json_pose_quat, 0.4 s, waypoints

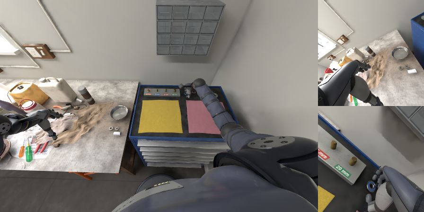R 610 -434 956, 0 0 -100, 96 -29 0, 28, tips 16 17 106, 16 76 107, 6 43 74, -10 40 66, -21 39 59. L 503 336 1126, 0 0 -100, -100 0 0, 96, tips 15 12 123, 21 -106 124, 4 -106 125, -13 -107 122, -28 -104 102. Base. Head -20 52. Camera 121 -26 1576, 58 -21 -79, -34 -94 0
{"right": {"position": [0.610, -0.434, 0.956], "rotation": [0.001, 0.804, 0.595, 0.000], "gripper": 0.028, "thumb": [0.016, 0.017, 0.106], "index": [0.016, 0.076, 0.107], "middle": [0.006, 0.043, 0.074], "ring": [-0.010, 0.040, 0.066], "little": [-0.021, 0.039, 0.059]}, "left": {"position": [0.503, 0.336, 1.126], "rotation": [0.000, 0.707, -0.707, 0.000], "gripper": 0.096, "thumb": [0.015, 0.012, 0.123], "index": [0.021, -0.106, 0.124], "middle": [0.004, -0.106, 0.125], "ring": [-0.013, -0.107, 0.122], "little": [-0.028, -0.104, 0.102]}, "base": [0.000, 0.000, 0.000], "head": [-0.349, 0.906]}

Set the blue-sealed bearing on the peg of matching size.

{"right": {"position": [0.609, -0.433, 0.955], "gripper": 0.021, "thumb": [0.016, 0.022, 0.106], "index": [0.016, 0.072, 0.107], "ring": [-0.010, 0.040, 0.065]}, "left": {"position": [0.503, 0.336, 1.125]}}
